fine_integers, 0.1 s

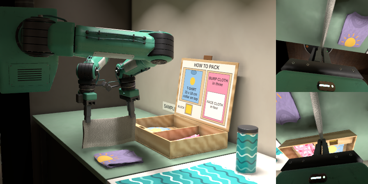R 506 30 142, 14 1 -99, -11 99 -1, 4. L 294 11 141, -1 0 -100, 9 -100 -1, 6. Base. Camera -74 -1432 493, 38 91 -15, 92 -39 0
50574,2994,14154,-1644,29984,35,422,29380,1119,14139,-31331,-1488,105,577,0,0,0

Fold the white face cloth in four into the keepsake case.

50545,3041,13964,-1720,29959,-48,301,29282,1185,13961,-31389,-1492,90,670,0,-5,-5
